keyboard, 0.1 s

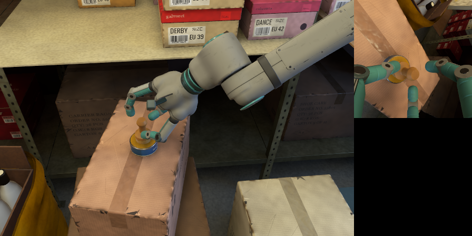R -86 524 601, -63 75 19, -19 -39 90, 56, tips 0 -38 179, 32 19 179, -32 19 178. Camera 1431, 0 65 76, 100 0 0

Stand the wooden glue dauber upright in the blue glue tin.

> d10 r15 s3 z49 thumb 0 -12 0 index 10 6 0 middle -10 7 0
